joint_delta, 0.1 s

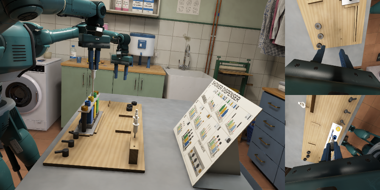R joints 121 29 -101 98 -63 91 123, 432 -97 286, 1 0 -100, -84 -54 -1, 11. L joints 111 47 -112 86 -75 84 -76, 518 279 180, 0 -1 -100, -93 37 0, 47. Torso joints 422. Base. Camera 590 -981 426, 5 96 -26, 99 -2 10

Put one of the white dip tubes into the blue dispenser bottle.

R492478501534504473554489 L505492477437511500638500 B500500500
